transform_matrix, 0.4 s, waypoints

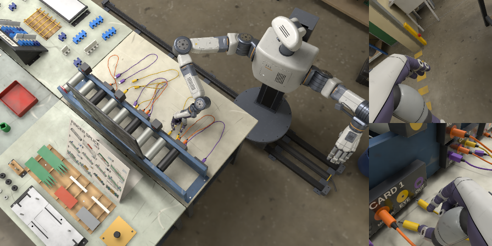R 615 -324 45, 59 14 -80, 23 -97 0, 14, tips 15 27 125, 15 67 125, 6 43 73, -10 40 66, -22 39 60. L 451 399 417, 0 0 -100, -100 0 0, 96, tips 15 12 123, 21 -106 124, 4 -106 125, -13 -107 122, -28 -104 102. Base. Camera 1171 133 1880, -31 -22 -93, -52 85 -3
right matrix: 0.775 0.226 0.590 0.615 0.181 -0.974 0.137 -0.324 0.606 0.001 -0.796 0.045; gripper: 0.014; thumb: 0.015 0.027 0.125; index: 0.015 0.067 0.125; middle: 0.006 0.043 0.073; ring: -0.010 0.040 0.066; little: -0.022 0.039 0.060
left matrix: 0.001 -1.000 -0.001 0.451 -1.000 -0.001 0.000 0.399 0.000 0.001 -1.000 0.417; gripper: 0.096; thumb: 0.015 0.012 0.123; index: 0.021 -0.106 0.124; middle: 0.004 -0.106 0.125; ring: -0.013 -0.107 0.122; little: -0.028 -0.104 0.102
base: 0.000 0.000 0.000

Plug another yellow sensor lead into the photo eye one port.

right matrix: 0.775 0.228 0.589 0.616 0.182 -0.974 0.138 -0.325 0.605 0.000 -0.796 0.036
left matrix: 0.001 -1.000 -0.001 0.450 -1.000 -0.001 0.000 0.399 0.000 0.001 -1.000 0.417
